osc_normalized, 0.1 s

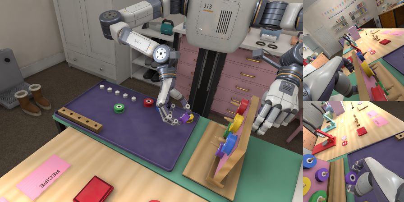R 578 24 94, 10 81 -57, 81 -40 -42, 35, tips 15 21 124, 24 71 126, 6 71 125, -10 43 56, -22 41 51. L 587 237 163, 28 -16 -95, -96 4 -29, 46, tips 15 -16 124, 23 -77 125, 7 -77 125, -10 -40 66, -21 -39 59. Base. Camera 1086 122 535, -73 -31 -60, -43 90 6

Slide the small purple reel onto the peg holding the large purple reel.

[0.043, 0.025, 0.008, 0.108, -0.015, 0.012, 0.58, 0.000, 0.000, 0.000, 0.000, 0.000, 0.000, 0.000, 0.000, 0.000, 0.000, 0.000, 0.000, 0.000, 0.000, 0.000, 0.000, 0.000, 0.000, 0.000, 0.000, 0.000, 0.04, 0.000, 0.000, 0.000, 0.000, 0.000, 0.000, 0.000, 0.000, 0.000, 0.000, 0.000, 0.000, 0.000, 0.000, 0.000, 0.000, 0.000, 0.000]
